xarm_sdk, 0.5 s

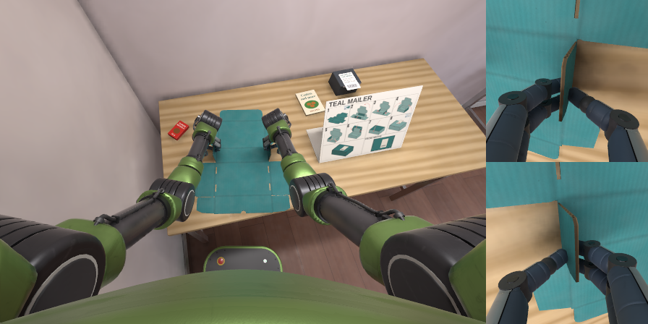R 625 -125 829, 9 26 -96, -5 97 26, 0, tips 0 -7 145, 12 9 146, -12 9 146. L 618 134 830, 11 -25 -96, 0 97 -26, 0, tips 0 8 144, 12 -7 146, -12 -7 146. Base. Head 0 64. Camera 111 1 1746, 43 0 -90, 0 -100 0
right.set_servo_cartesian([625.0, -125.4, 829.4, 165.1, 5.5, -178.4])
right.set_gripper_position(0)
right.move_thumb(0.0, -6.5, 144.9)
right.move_index(11.5, 8.9, 146.5)
right.move_middle(-11.5, 8.8, 146.3)
left.set_servo_cartesian([617.9, 134.4, 830.1, -165.1, 5.8, -178.2])
left.set_gripper_position(0)
left.move_thumb(0.0, 8.4, 144.2)
left.move_index(11.5, -7.0, 145.7)
left.move_middle(-11.5, -6.8, 146.2)
base.move(0.0, 0.0, 0.0)
head.move(-0.1, 64.0)

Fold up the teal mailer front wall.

right.set_servo_cartesian([617.1, -126.9, 832.3, 165.1, 5.8, -178.4])
right.move_thumb(0.0, 3.1, 140.5)
right.move_index(11.5, 1.4, 143.5)
right.move_middle(-11.5, 1.1, 143.4)
left.set_servo_cartesian([609.4, 133.6, 832.0, -165.2, 6.1, -178.2])
left.set_gripper_position(2)
left.move_thumb(0.0, -0.5, 140.8)
left.move_index(11.5, -0.9, 143.1)
left.move_middle(-11.5, 0.5, 143.2)
base.move(-27.7, -2.9, 0.0)
